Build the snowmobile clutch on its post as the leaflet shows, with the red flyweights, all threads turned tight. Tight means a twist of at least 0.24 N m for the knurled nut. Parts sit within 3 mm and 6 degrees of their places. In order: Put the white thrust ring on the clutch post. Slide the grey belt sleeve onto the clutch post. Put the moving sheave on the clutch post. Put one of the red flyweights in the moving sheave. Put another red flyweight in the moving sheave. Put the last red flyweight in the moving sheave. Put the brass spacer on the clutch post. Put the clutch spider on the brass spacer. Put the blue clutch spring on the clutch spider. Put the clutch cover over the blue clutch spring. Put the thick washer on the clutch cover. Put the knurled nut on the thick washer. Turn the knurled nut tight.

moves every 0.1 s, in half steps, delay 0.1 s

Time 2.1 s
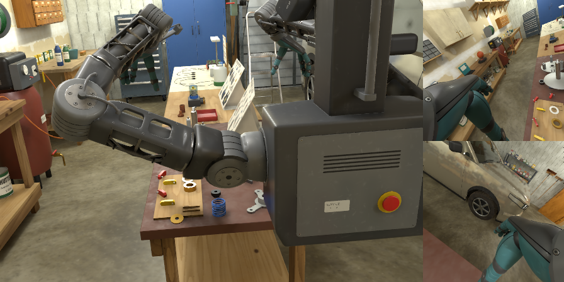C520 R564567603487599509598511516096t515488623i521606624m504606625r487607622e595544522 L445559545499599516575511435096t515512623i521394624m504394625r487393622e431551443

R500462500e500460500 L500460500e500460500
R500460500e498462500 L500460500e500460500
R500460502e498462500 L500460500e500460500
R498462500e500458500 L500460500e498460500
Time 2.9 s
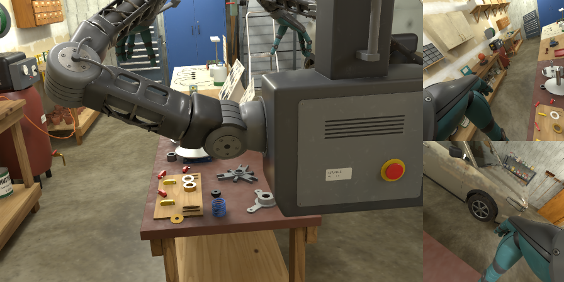C520 R564550603487599509598511517096t515488623i521606624m504606625r487607622e595527522 L445541545499599516575511435096t515512623i521394624m504394625r487393622e431533443

R500458500e500456500 L500458500e500456500
R500460500e502456500 L500458500e500458500
R500458500e500458500 L500458500e500458500
R500456500e500458500 L500458500e500458500
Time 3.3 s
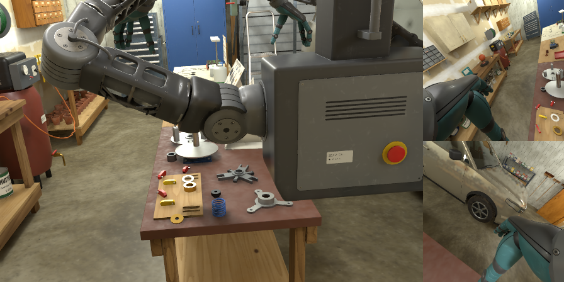C520 R564541603487599509598511517096t515488623i521606624m504606625r487607622e595518522 L445532545499599516575511435096t515512623i521394624m504394625r487393622e431524443

R500458500e500456500 L500458500e500458500
R500458500e500458500 L500458500e500458500
R500462500e504456499 L500462500e498462500
R500470500e510450501 L500470500e496468501
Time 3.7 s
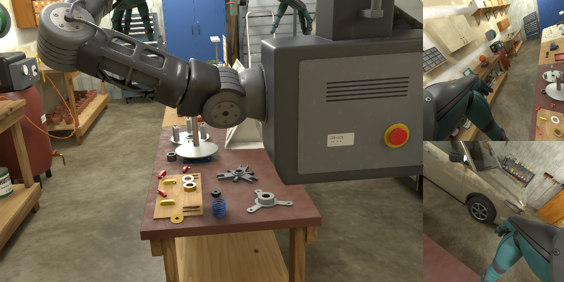C520 R564532603487599509598511517096t515488623i521606624m504606625r487607622e595509522 L445524545499599516575511435096t515512623i521394624m504394625r487393622e431516443

R500482500e508464499 L500482500e496480501
Re504484499 L500494500
R500500500
hold
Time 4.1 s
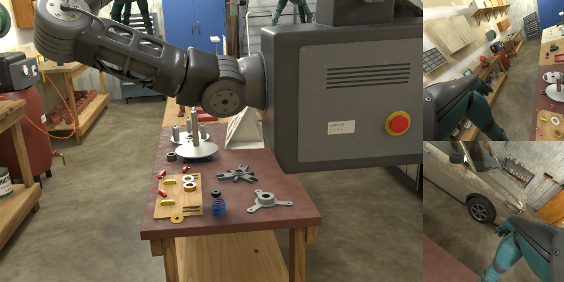C520 R564530603487599509598511517096t515488623i521606624m504606625r487607622e596502522 L445521545499599516575511435096t515512623i521394624m504394625r487393622e431511443

hold
hold
B501500500
B506500501
B514500503
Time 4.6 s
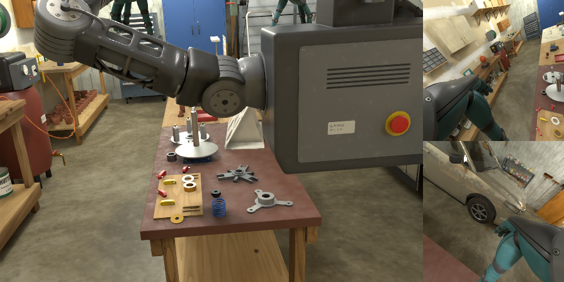C520 R564530603487599509598511517096t515488623i521606624m504606625r487607622e596502522 L445521545499599516575511435096t515512623i521394624m504394625r487393622e431511443

B523500505
B532500507
B540500509
B548499511
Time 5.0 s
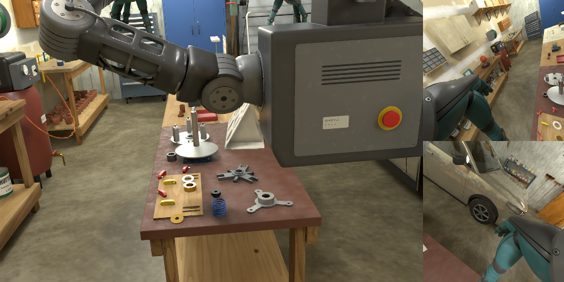C520 R561530613487599509598511518096t515488623i521606624m504606625r487607622e594502531 L443521553499599516576511436096t515512623i521394624m504394625r487393622e430511450

B554499512
B560498513
B564498514
B568497516
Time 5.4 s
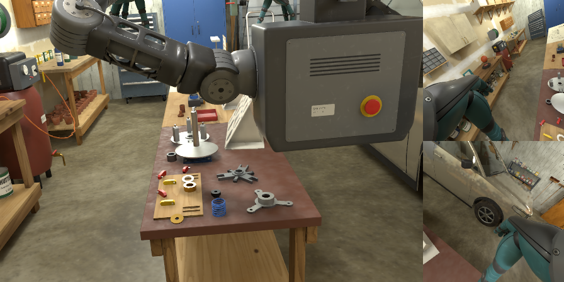C520 R554530636487599508597511522096t515488623i521606624m504606625r487607622e591502553 L439521571498599516579511439096t515512623i521394624m504394625r487393622e429511467

B571496516
B574495516
B575494516
B574493517
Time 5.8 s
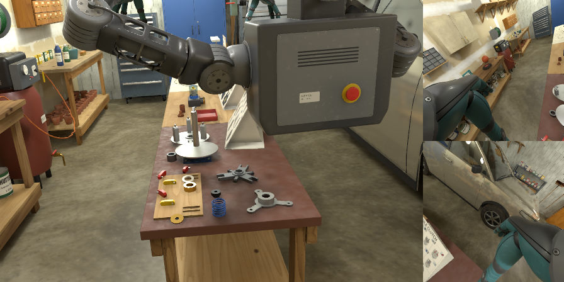C520 R545529665487599508596511526096t515488623i521606624m504606625r487607622e585502584 L433521595498599516581511443096t515512623i521394624m504394625r487393622e428511490

B573492517
B570492516
B567492515
B562491514
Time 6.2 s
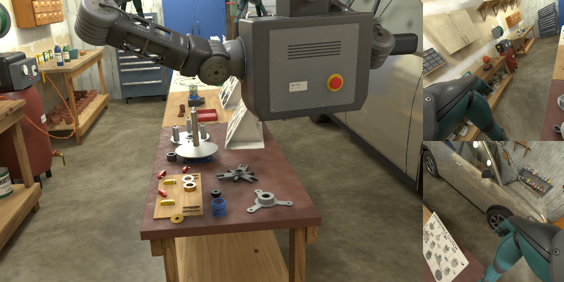C520 R537529691486599507595511530096t515488623i521606624m504606625r487607622e580502615 L428521616497599516584511446096t515512623i521394624m504394625r487393622e427511513

B557491513
B551492511
B545493510
B537493509
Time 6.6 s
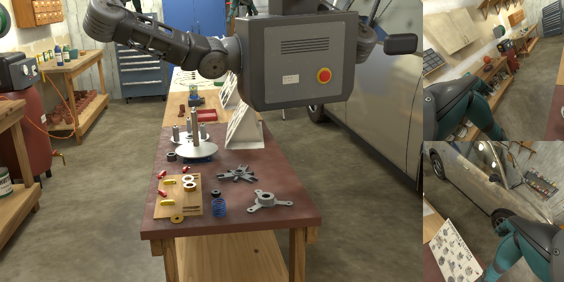C520 R529529716486599507593511534096t515488623i521606624m504606625r487607622e575502640 L423521637496599516586511450096t515512623i521394624m504394625r487393622e427511533

B529494507
B520496504
B512498502
hold
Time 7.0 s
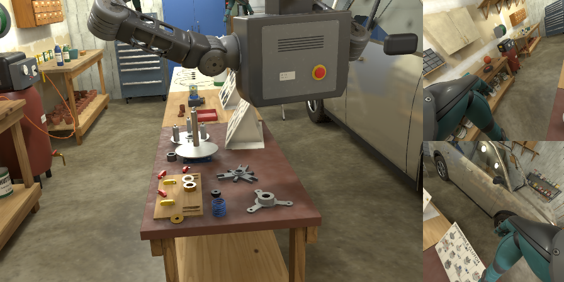C520 R526529726486599507593511535096t515488623i521606624m504606625r487607622e573502653 L421521646496599516587511451096t515512623i521394624m504394625r487393622e427511543

hold
hold
hold
hold
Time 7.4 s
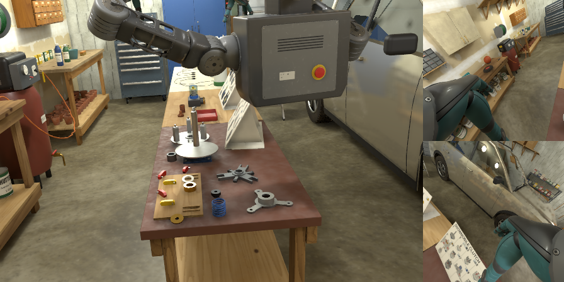C520 R526529727486599506593511535096t515488623i521606624m504606625r487607622e573502654 L421521646496599515587511451096t515512623i521394624m504394625r487393622e427511544

R500500500
Ri498500500m500487500r500495501
Ri496500500m500461491r500472499
Ri495500500m501444468r501441477
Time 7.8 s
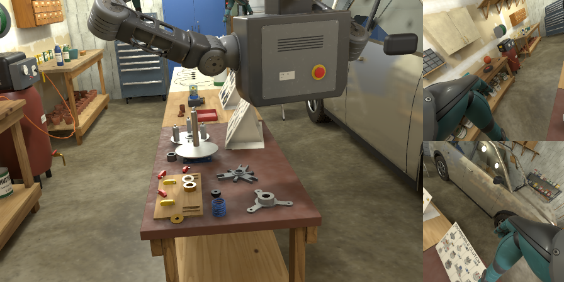C520 R526529727486599507593511535096t515488623i520606624m504597625r487602622e573502654 L421521646496599515587511451096t515512623i521394624m504394625r487393622e427511544

Rm502456454r502443452
Ri498500500m502480462r504470449
hold
Rr500499492
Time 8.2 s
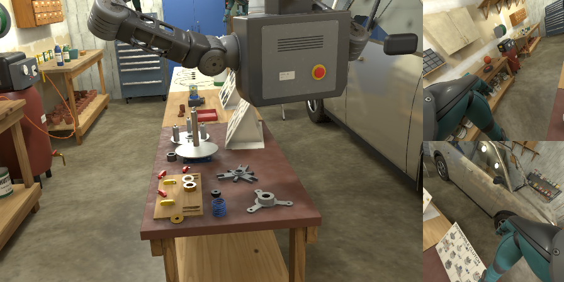C520 R526529727486599507593511535072t515488623i516605624m506544577r490540571e573502654 L421521646496599515587511451096t515512623i521394624m504394625r487393622e427511544

Rm500500498r500500497
hold
L499506504
L496520513502500500500
L491536525504500497500e482528517
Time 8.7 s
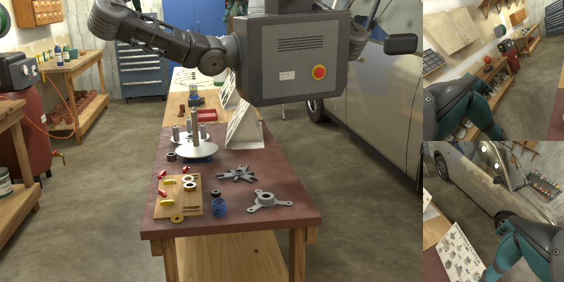C520 R526529727486599507593511535072t515488623i515606624m506544574r490540566e573502654 L421521647496599516587511451096t515512623i521394624m504394625r487393622e427511544

L491552536507500495500e473544524
L490566544509500495500e469558526
L491582550511500494500e469568528
L495596553515498492500e470582530
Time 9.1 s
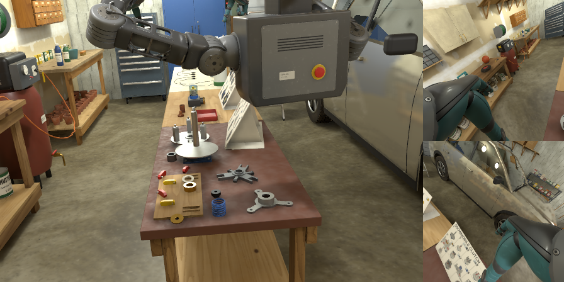C520 R526529727486599507593511535072t515488623i515606624m506544574r490540566e573502654 L419531653499598520587511452096t515512623i521394624m504394625r487393622e422519548

L499602553517498490500e473592526
L507610550519498489500e479604525
L512614545520496487500e485612522
L517612540522494485500e496618513
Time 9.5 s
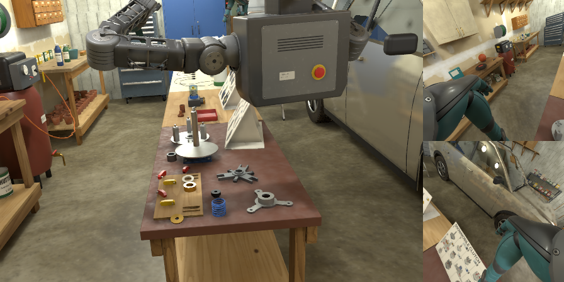C520 R526529727486599507593511535072t515488623i515606624m506544574r490540566e573503654 L419552665505595530588510454096t515512623i521394624m504394625r487393622e417537554

L523608533524494483500e507618507
L525600523524492483500e516612496
L526590515522490485500e523606489
L525580507520490485500e528596486
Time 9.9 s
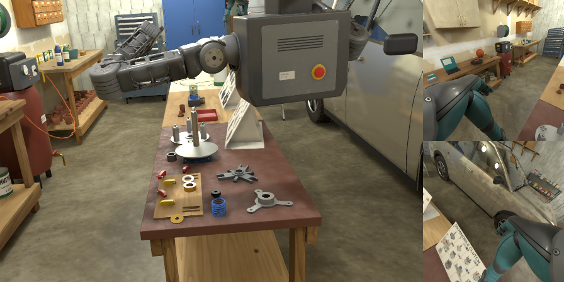C520 R526529727486599507593511535072t515488623i515606624m506544574r490540566e573502654 L424573672514588546591507459096t515512623i521394624m504394625r487393622e417560555

L525568503520490485500
L522558497517490488500
L520544495515492490500
L514532496511494490500
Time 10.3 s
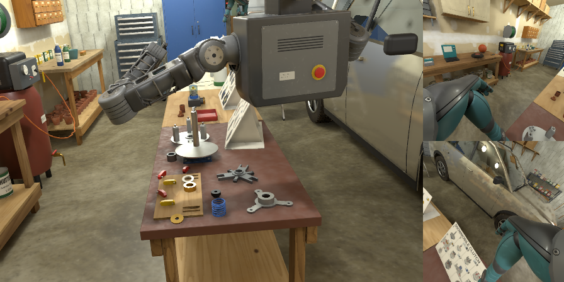C520 R526529727486599506593511535072t515488623i515606624m506544574r490540566e573503654 L430587673518579559594503467096t515512623i521394624m504394625r487393622e424578552

L508522497507496493500
L504512497504496497500
hold
hold
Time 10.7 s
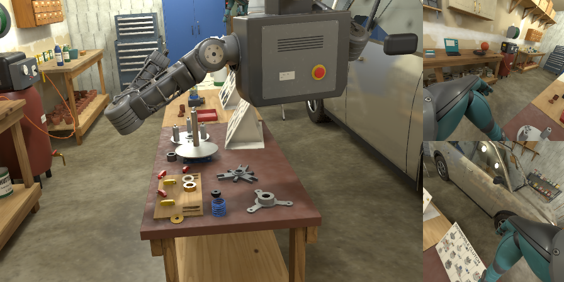C520 R526529727486599506593511535072t515488623i515606624m506544574r490540566e573503654 L432592673520574564595500470096t515512623i521394624m504394625r487393622e428585549

hold
hold
R496506501
R488518502499500504500
R476536501497498508500
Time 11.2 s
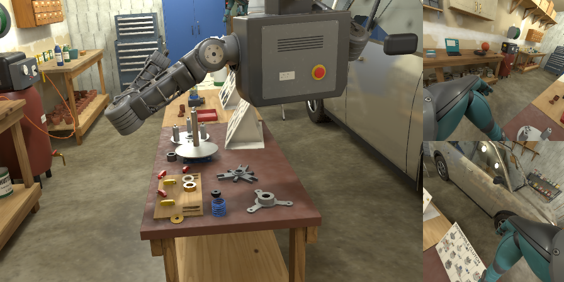C520 R526530727486599507593511535072t515488623i515606624m506544574r490540566e573503654 L432592673520574564596500471096t515512623i521394624m504394625r487393622e428585549

R466554499496498513500
R453570494496500515500
R442586490492502519500
R429602481489502526500
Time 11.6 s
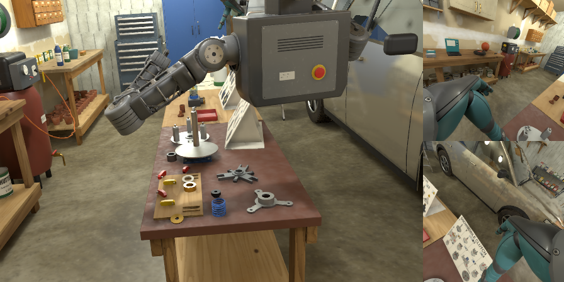C520 R519540727478598504592519536072t515488623i515606624m506544574r490540566e573505656 L432592673520574564596500471096t515512623i521394624m504394625r487393622e428585549

R421612470488504530500
R411622453484508534500e498524516
R404630434477514537500e496530515
R398634415471520540500
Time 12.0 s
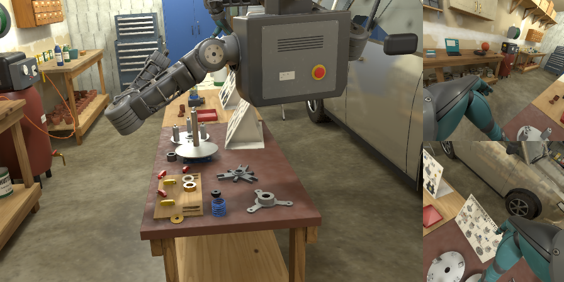C520 R502562720459591497587540530072t515488623i515606624m506544574r490540566e572511659 L432592673520574564596500471096t515512623i521394624m504394625r487393622e428585549

R395632393465526541500
R394624373457532542500
R397612350449538539500
R403596333440546536500
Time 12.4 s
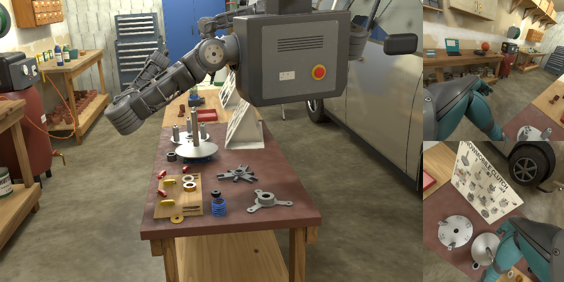C520 R480588699434574486574567502072t515488623i515606624m506544574r490540566e571520663 L432592673519574564596500471096t515512623i521394624m504394625r487393622e428585549

R409576320432554531500
R418550323425560526500
R425522345424564520500
R431500376427566516500
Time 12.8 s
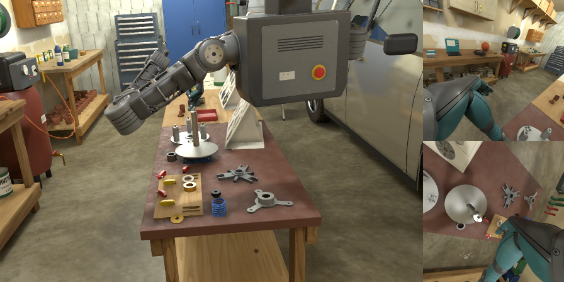C520 R460603664414550487549569446072t515488623i515606624m506544574r490540566e571532666 L432592673520574564596500471096t515512623i521394624m504394625r487393622e428585549

R439484403427570512500
R447474418422570508500
R456470431418570503500
R464468440415570499500
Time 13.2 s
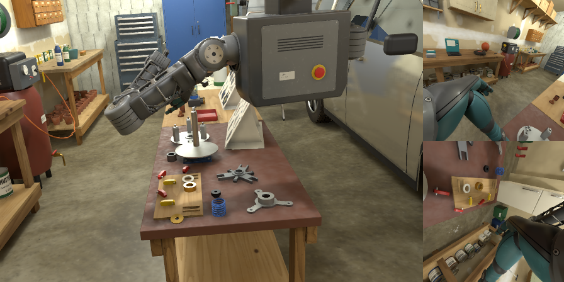C520 R446601642409541507506530405072t515488623i515606624m506544574r490540566e571541668 L432592673519574564596500471096t515512623i521394624m504394625r487393622e428585549

R473468449413568496500
R482468458410566494500
R492472467408562492500e512560502
R500476472410560490500e508552499
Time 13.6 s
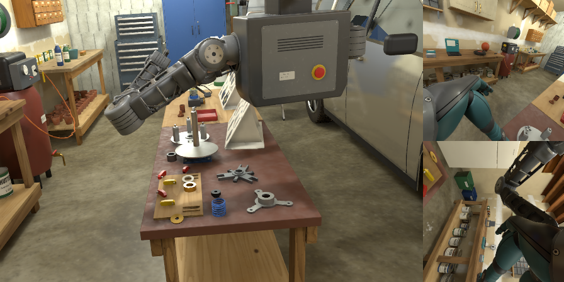C520 R441596633416551521464479409072t515488623i515606624m506544574r490540566e572551669 L432592673520574564596500471096t515512623i521394624m504394625r487393622e428585549

R505478477412558490500e508548497
R513484480413556485500e507548495
R520490485416554487500e509548495
R526494486420550487500e509544495
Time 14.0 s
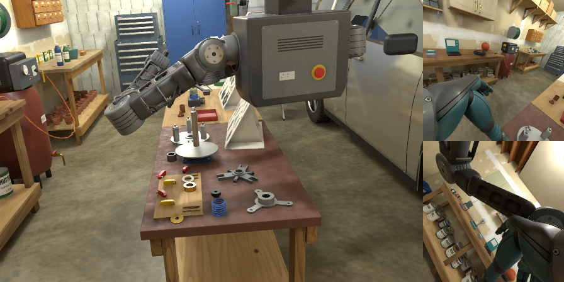C520 R442591627431572513429437469072t515488623i515606624m506544574r490540566e574561668 L432592673520574564596500471096t515512623i521394624m504394625r487393622e428585549

R531498490426548488500e509542493
R533498490432546487500e507538491
R535500491436544486500e507536491
R537504493442542486500e505532491
